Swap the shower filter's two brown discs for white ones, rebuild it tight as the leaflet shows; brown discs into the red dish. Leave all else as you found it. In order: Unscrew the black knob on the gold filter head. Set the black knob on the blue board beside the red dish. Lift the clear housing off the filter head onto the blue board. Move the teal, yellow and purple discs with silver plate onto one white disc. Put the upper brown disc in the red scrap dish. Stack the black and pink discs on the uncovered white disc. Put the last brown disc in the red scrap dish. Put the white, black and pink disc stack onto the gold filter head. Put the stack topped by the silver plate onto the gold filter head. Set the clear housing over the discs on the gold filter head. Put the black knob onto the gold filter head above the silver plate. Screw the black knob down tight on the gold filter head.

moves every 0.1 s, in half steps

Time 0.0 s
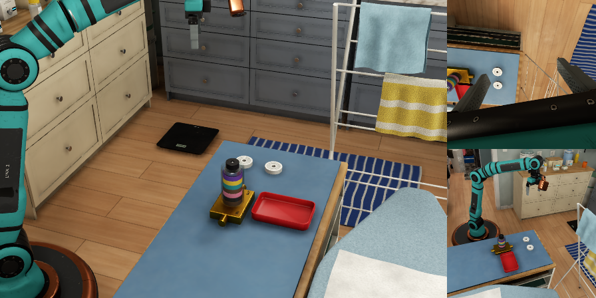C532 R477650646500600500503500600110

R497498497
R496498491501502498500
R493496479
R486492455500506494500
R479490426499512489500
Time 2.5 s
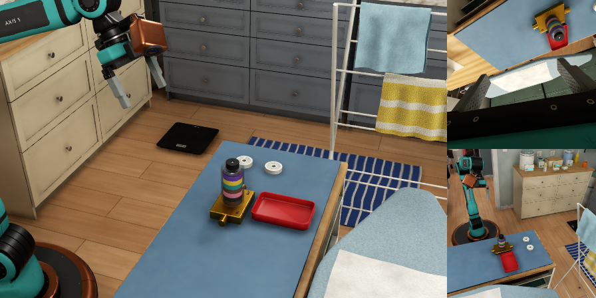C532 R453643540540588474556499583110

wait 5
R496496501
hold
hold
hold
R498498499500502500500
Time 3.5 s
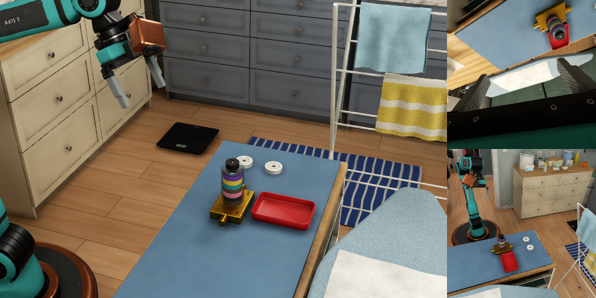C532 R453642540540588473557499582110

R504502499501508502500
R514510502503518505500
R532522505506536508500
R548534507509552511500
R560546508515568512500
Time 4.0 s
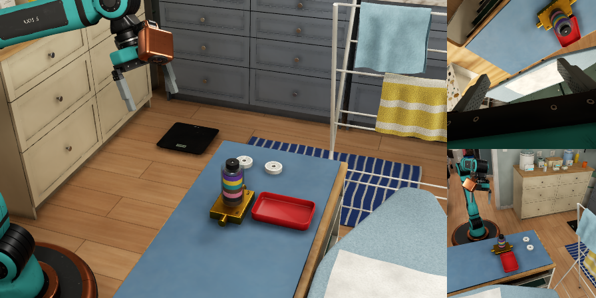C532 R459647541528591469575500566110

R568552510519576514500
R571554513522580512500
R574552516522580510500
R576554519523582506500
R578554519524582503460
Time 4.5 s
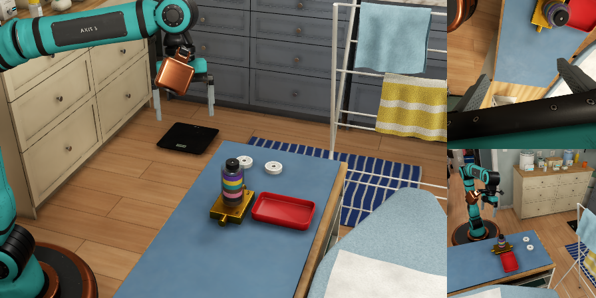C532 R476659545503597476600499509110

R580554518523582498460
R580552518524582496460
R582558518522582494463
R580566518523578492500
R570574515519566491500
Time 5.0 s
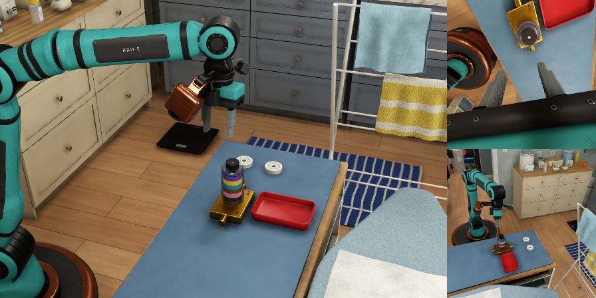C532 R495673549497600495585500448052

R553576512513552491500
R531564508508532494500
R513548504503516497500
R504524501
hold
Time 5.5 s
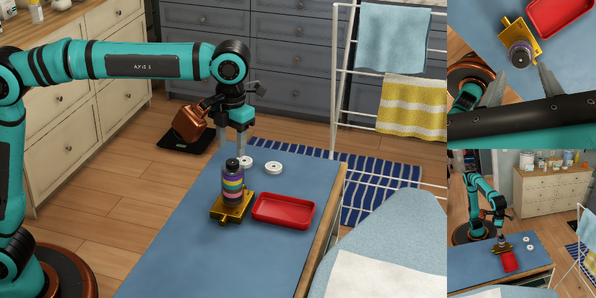C532 R501685550500600500573500432052

hold
hold
R499508502
R501522504
R502540507
R502550507
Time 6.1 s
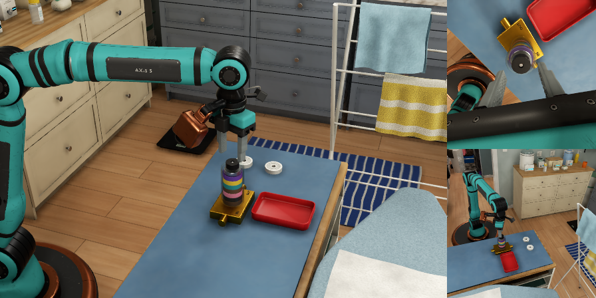C532 R501690551500600500573500432052

R501546504
R499534502
R498518501
hold
hold
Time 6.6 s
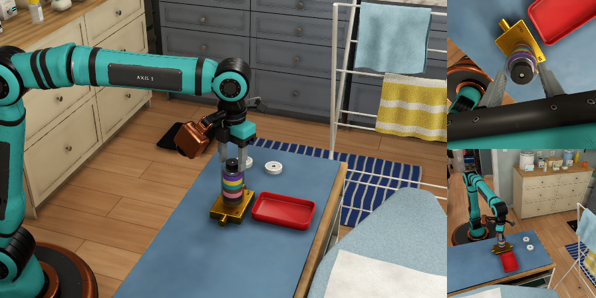C532 R502697551500600500573500432052

hold
R498496499501500498460
R498496499501500498460
R498496499500500500460
R498498501500500500490
R498498501500500500490
R498498501500500500490
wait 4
R498498501500454500500
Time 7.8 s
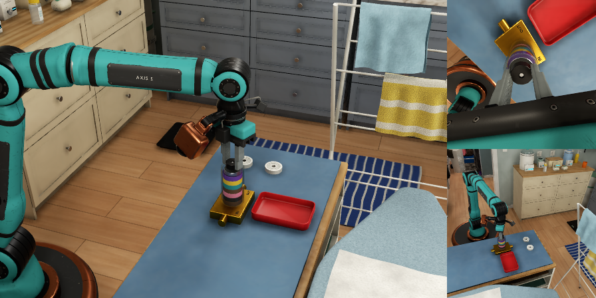C532 R502696551500600500573500432030

R498498501500408500500
R498498501500374500500
R498498501500368500500
R498498501500368500500
R498498501500366500500
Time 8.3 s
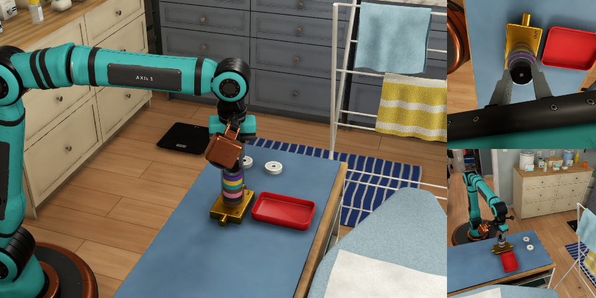C532 R502696551500600500600500501030

R498498501500366500500
R499498502500366500500
R499498502500368500500
R499498502500368500500
R499498502500368500500
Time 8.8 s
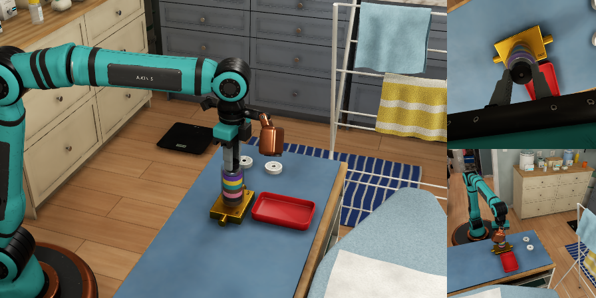C532 R502696551500600500539500592030

R499498502500366500500
R499498502500366500500
R499498502500366500500
R499498502500368500500
R499498502500368500500
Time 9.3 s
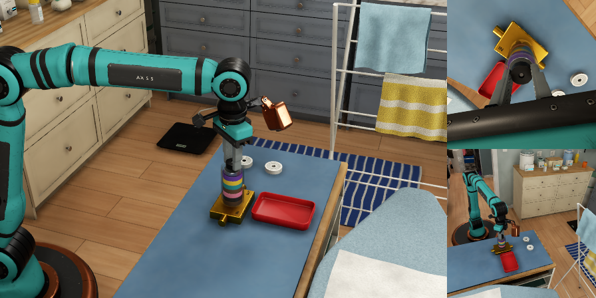C532 R502696551500600500440500580030

R499498502500368500500
R499498502500366500500
R499498502500366500500
R499498502500368500500
R499498502500368500500
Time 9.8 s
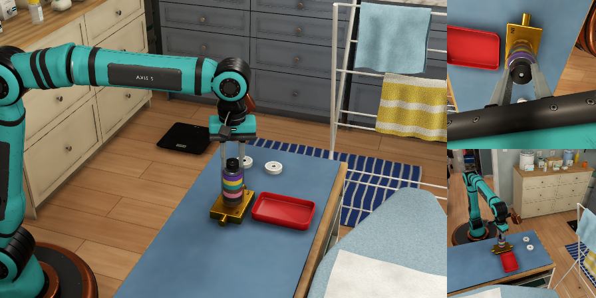C532 R502696551500600500401500488030

R499498502500368500500
R499498502500366500500
R498498501500374500500
R498498501500414500500
R498498501500458500500
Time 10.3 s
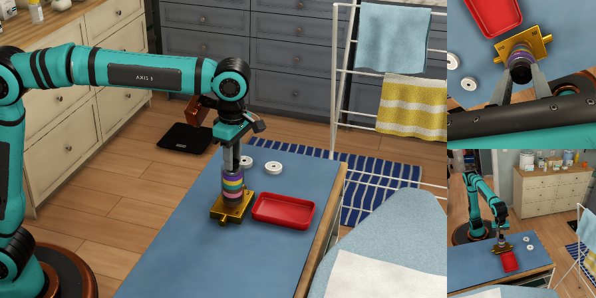C532 R502696551500600500449500414030

hold
hold
hold
R498498501500500500515
hold
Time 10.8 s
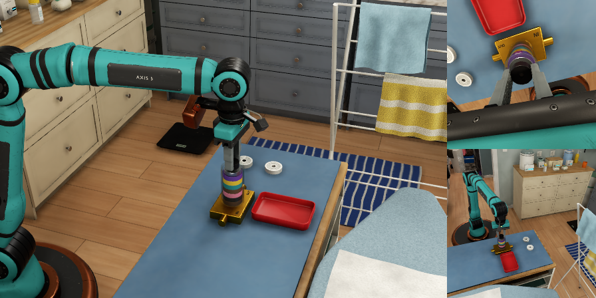C532 R502696551500600500458500409041

hold
hold
R498498501500526500500
R499498502500570500500
R500498500500610500500
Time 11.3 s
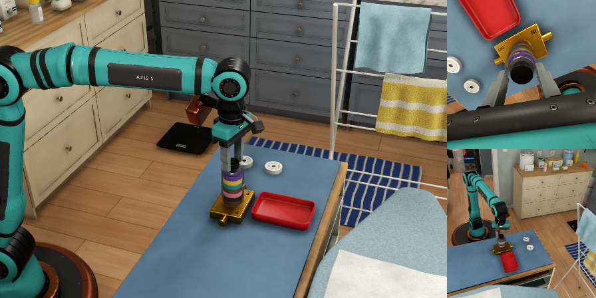C532 R502696551500600500437500423045

R498498499500628500500
R498498499500632500500
R498496501501634498500
R498496501501634498500
R498496501501634498500
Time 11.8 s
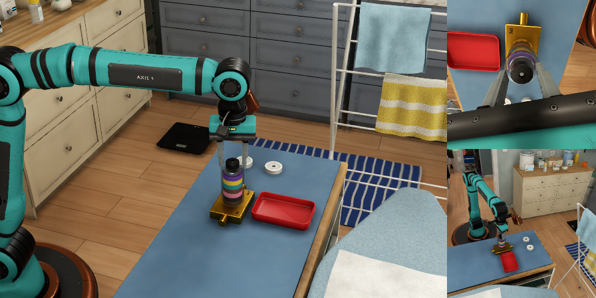C532 R502696551500600500401500516045

R498498499500632500500
R498498499500632500500
R498498499500632500500
R498498501501632498500
R498498501499632498500
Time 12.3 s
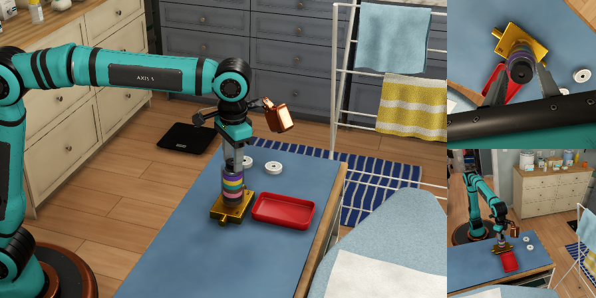C532 R502696551500600501455499589045

R498498501498632499500
R498496501500634500500
R498498501500634500500
R498498499500634500500
R498498499500632500500
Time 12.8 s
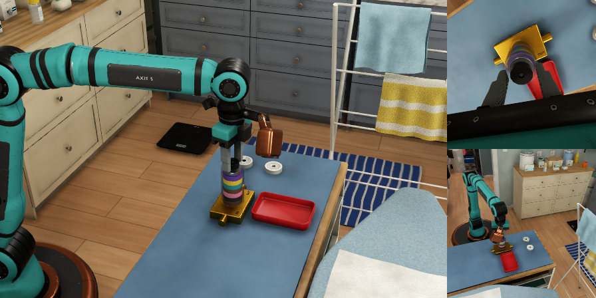C532 R502696551500600501563499577045

R498498499500632500500
R498496501499632502500
R498496501499632502500
R499498502499632502500
R498498499500632500500
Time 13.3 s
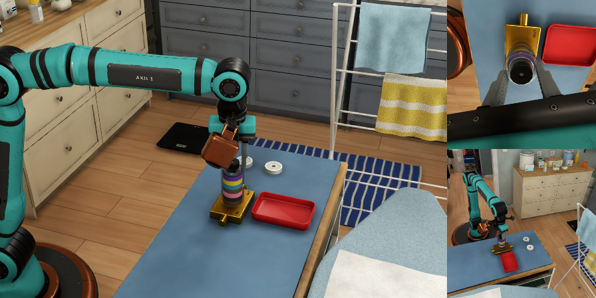C532 R502696551500600500599500484045

R498498499500634500500
R498498499500634500500
R498498501499632502500
R498498501501606502500
R498496501502562501500
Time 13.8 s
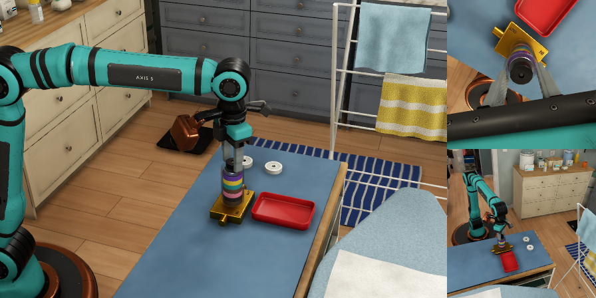C532 R502696551500600500543500410045

R498498499500524500500
hold
hold
hold
R498496501500498500460
R498496501500500500460
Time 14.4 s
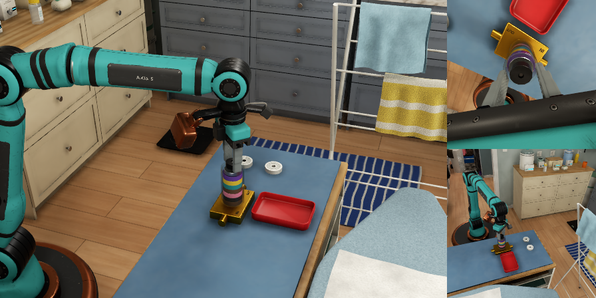C532 R502696551500600500539500408040

R499496502500500500460
hold
R500498500500474500500
R500498500500430500500
R500498500500390500500
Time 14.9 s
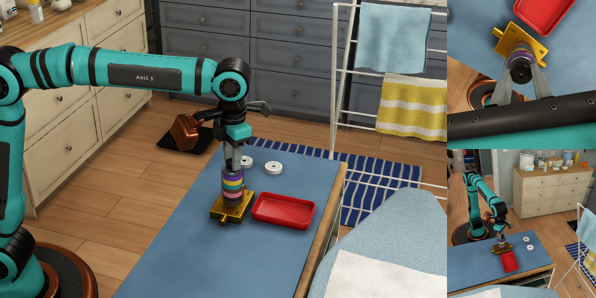C532 R502696551500600500553500415031

R499498502500372500500
R499498502500366500500
R499498502500366500500
R499498502500366500500
R498498501500366500500
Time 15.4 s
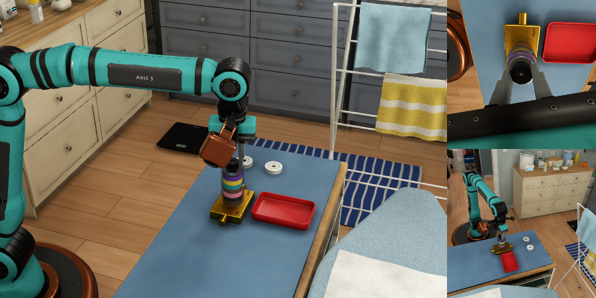C532 R502696551500600500600500501031

R498498501500366500500
R498498501500366500500
R498498501500366500500
R498498501500366500500
R498498501500368500500
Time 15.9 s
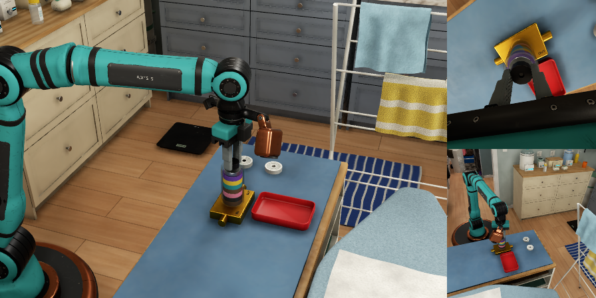C532 R502696551500600500548500588031

R498498501500368500500
R498498501500368500500
R498498501500366500500
R498498501500366500500
R498498499500366500500
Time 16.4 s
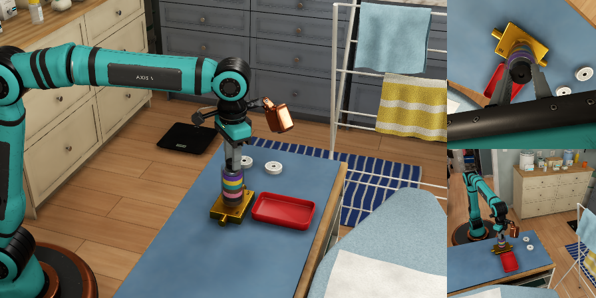C532 R502696551500600500448500586031

R498498499500368500500
R498498499500368500500
R498498499500368500500
R498498499500366500500
R498498499500368500500
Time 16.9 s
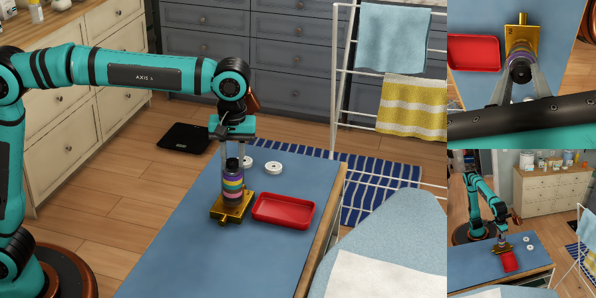C532 R502696551500600500400500498031

R500498500500368500500
R500498500500368500500
R500498500500366500500
R500498500500392500500
R500498500500436500500
